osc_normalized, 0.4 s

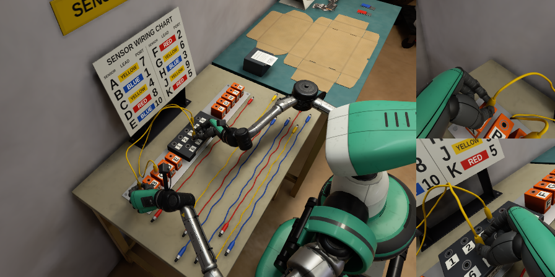R 658 28 914, 67 45 -59, 57 -82 1, 0, tips 19 37 124, 17 57 126, 6 45 63, -10 43 55, -22 42 50. L 674 336 934, 62 -45 -64, -57 -82 3, 0, tips 16 -37 123, 16 -57 125, 6 -45 63, -10 -43 56, -22 -42 51. Base. Camera 224 624 1805, 34 -53 -78, -83 -55 2

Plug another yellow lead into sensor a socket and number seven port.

[-0.003, 0.000, -0.020, 0.000, 0.000, 0.000, 1.00, 0.008, 0.000, 0.000, -0.001, -0.005, -0.007, 0.000, 0.000, 0.000, 0.000, 0.000, 0.000, 0.000, 0.000, 0.000, -0.001, -0.004, 0.041, 0.000, 0.000, 0.000, 1.00, 0.000, 0.000, 0.000, 0.000, 0.000, 0.000, 0.000, 0.000, 0.000, 0.000, 0.000, 0.000, 0.000, 0.000, 0.000, 0.000, 0.000, 0.000]
